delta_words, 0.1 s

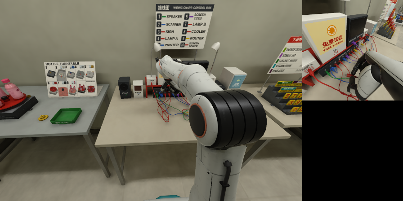R 109 459 713, -31 90 30, 90 17 41, 0, tips 24 52 155, 26 78 157, 9 64 89, -14 61 80, -31 60 72. Base. Head -3 37. Camera 622, 0 60 80, 100 0 0

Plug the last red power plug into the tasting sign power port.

R right 19 down 9 away 32 tipaway 1 cw 9 tipright 4 open 1t501508497i501493497m500500500r500500500l501500500 B500500500
